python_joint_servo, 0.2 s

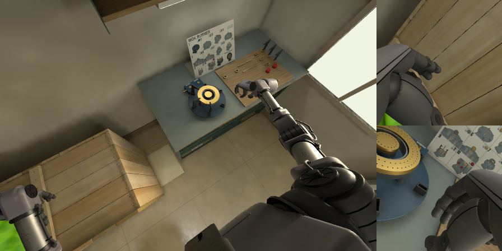R joints 10 43 65 57 -46 -24, 481 -604 155, 0 0 -100, 100 1 0, 26, tips 14 26 124, 22 68 125, 5 67 126, -11 40 66, -27 38 60. L joints 12 37 99 23 -105 0, 410 525 293, -54 21 -81, -84 -14 52, 96, tips 15 12 123, 26 -105 124, 5 -106 125, -16 -106 122, -40 -102 103. Torso joints 786. Base. Camera 208 -29 943, 31 -19 -93, -53 -85 0
right.servo_j([0.170, 0.745, 1.136, 0.992, -0.807, -0.416])
right.gripper.move(0.026)
right.move_thumb(0.014, 0.026, 0.124)
right.move_index(0.022, 0.068, 0.125)
right.move_middle(0.005, 0.067, 0.126)
right.move_ring(-0.011, 0.040, 0.066)
right.move_little(-0.027, 0.038, 0.060)
left.servo_j([0.209, 0.653, 1.721, 0.408, -1.834, 0.005])
left.gripper.move(0.096)
left.move_thumb(0.015, 0.012, 0.123)
left.move_index(0.026, -0.105, 0.124)
left.move_middle(0.005, -0.106, 0.125)
left.move_ring(-0.016, -0.106, 0.122)
left.move_little(-0.040, -0.102, 0.103)
torso.move(0.786)
base.move(0.000, 0.000, 0.000)

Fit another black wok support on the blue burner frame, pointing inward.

right.servo_j([0.171, 0.746, 1.134, 0.992, -0.808, -0.417])
right.move_thumb(0.015, 0.026, 0.124)
right.move_index(0.022, 0.067, 0.126)
right.move_little(-0.027, 0.038, 0.059)
left.servo_j([0.209, 0.650, 1.721, 0.406, -1.835, 0.005])
base.move(0.003, -0.009, 0.000)
